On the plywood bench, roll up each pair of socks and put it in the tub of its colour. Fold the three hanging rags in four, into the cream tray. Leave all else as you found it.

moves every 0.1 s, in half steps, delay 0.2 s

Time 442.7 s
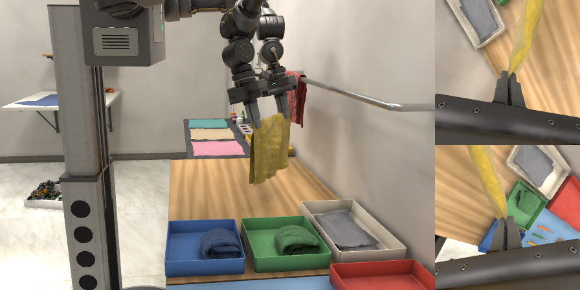C516 R529565509526595481576468443003e534458484 L556565546524595481424531557002e532469613

hold
hold
hold
hold
hold
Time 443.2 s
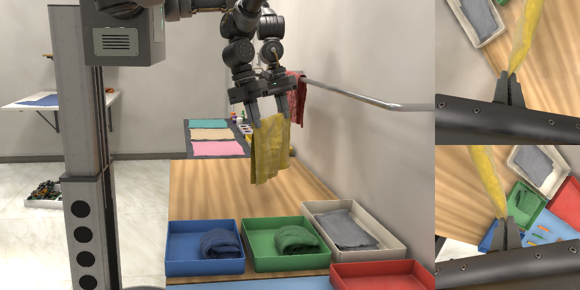C516 R529565509525595481576468443003e534458484 L557565546524595481424531557002e532469613

hold
hold
R500508498500502500500 L500506500500500498500
R500516498 L500516500
R500528498 L500530498
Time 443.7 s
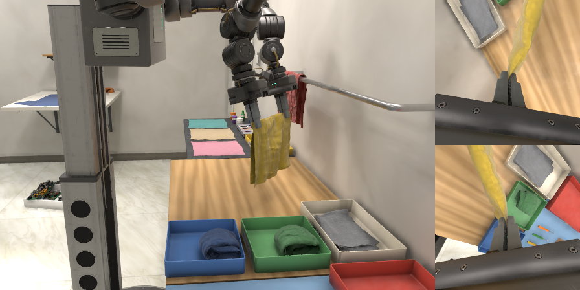C516 R529565509525595481576468443003e534459484 L557565546524595481424531557002e532469613

R502536498 L504536498
R504540498 L504540498
R502542498 L502542500502500500500
R500540500 L500540500
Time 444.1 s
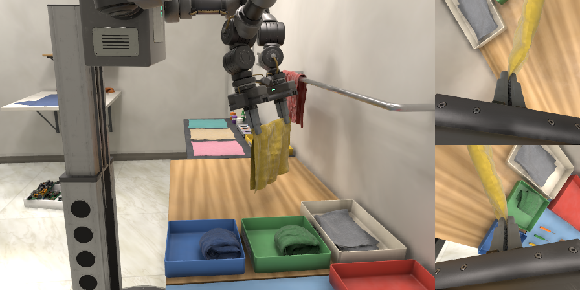C516 R529571509525595481576469443003e534463485 L557571546525595481424531557002e532473612

R498540500 L498540500
R500538500 L500538500500500498500
R500538500 L500540500
R498538502 L498538502
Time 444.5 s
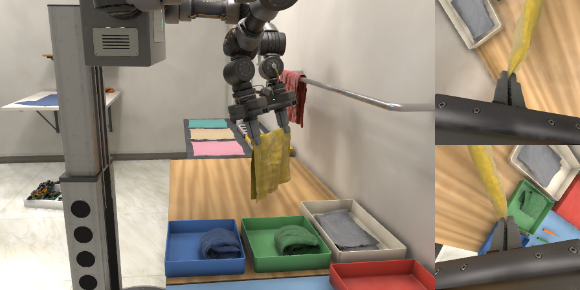C516 R529580509525595481576468443003e535472485 L557580546525595482424531558002e532480610

R494540503 L494540503e498526496
R489540507e498544504 L489538507e500522502
R485538511e498552498 L487536511e500520504
R483534512e498550502 L483534512
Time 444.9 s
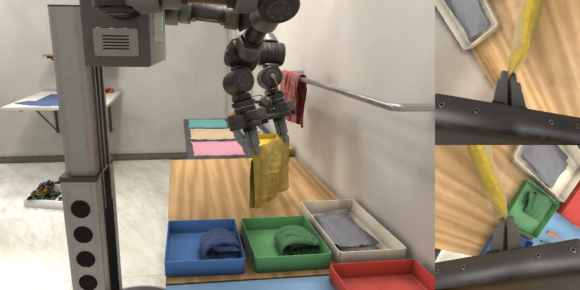C516 R529586509525595481576469442003e535477485 L557586546525595482424531558002e532484610

R481532514e497540512 L481532514
R478528516500500500500 L478528516
R476524518 L476526520
R474522522 L474522520
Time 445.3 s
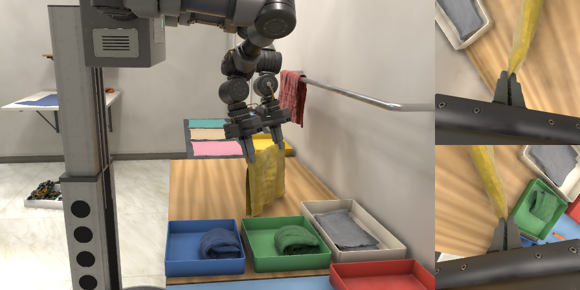C516 R525594512525595481576469442003e534488488 L553594549525595482424531557002e531490611

R472522521 L470522521
R472524521 L470522519
R472524519 L472524519
R472526519 L474526520
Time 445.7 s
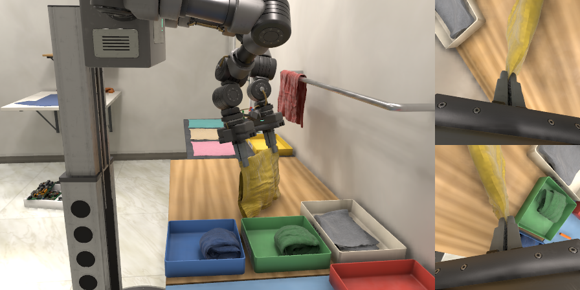C516 R520597516525595481576469443003e533492492 L548597553525595482424531557002e531492614

R474524518 L476526520
R474526518 L474526520e490530523
R476526518 L474526518e487536529
R476528518 L476528518e485538529
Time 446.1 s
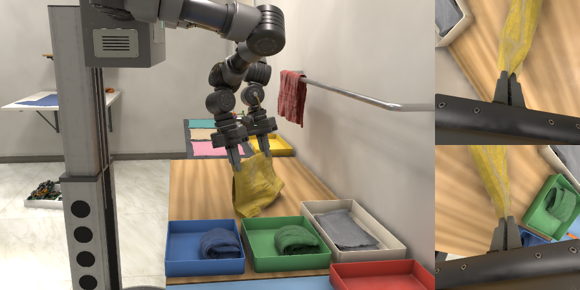C516 R515602519525595481576469442003e531498497 L543602556525595482424531558002e530496618

R476528520 L476528518
R476528518 L476528518
R476528518e483538514 L476528518
R476526516e483544504 L476528518
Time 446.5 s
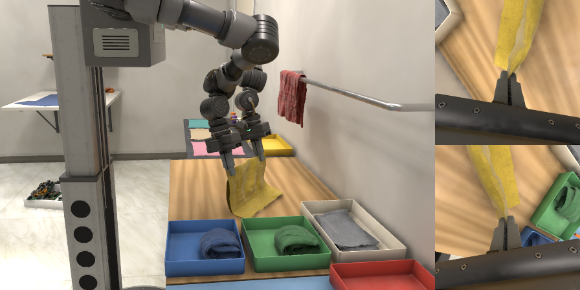C516 R510608523525595481576469442003e527505503 L538608560525595482424531557002e527504623

R476528518e481544506 L476528516
R476528518 L476528518e484530523
R476528518 L476528518e477540528
R476528518 L476528518
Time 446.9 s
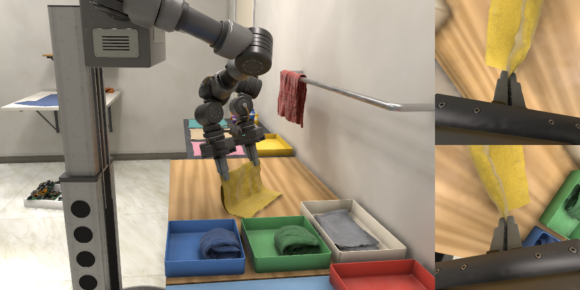C516 R506614526525595481576469442003e524513505 L534614564525595482424531558002e524508626

R476528518 L476528518
R476530518e477538508 L478528516
R476530516e476544500 L478530516
R479530514e476542500 L478532516e478532522
